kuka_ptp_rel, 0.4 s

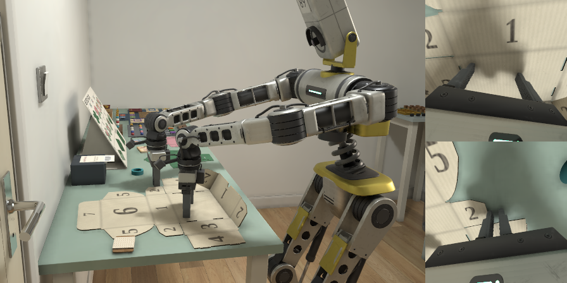R joints 73 17 -78 47 73 -84 30, 587 -172 13, 0 0 -100, -2 -100 0, 13. L joints 82 12 -99 62 88 -76 32, 531 56 15, 0 0 -100, -33 -94 0, 90. Torso joints 404. Base. Camera 798 1145 497, -29 -93 -25, -96 29 3

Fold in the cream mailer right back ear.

R: PTP_REL {A1 0.46, A2 5.57, A3 3.67, A4 6.64, A5 7.41, A6 2.10, A7 -0.76}
R: GRIP(13.7)
L: PTP_REL {A1 -0.02, A2 -0.03, A3 0.01, A4 -0.12, A5 0.03, A6 -0.01, A7 -0.09}
L: GRIP(90.0)
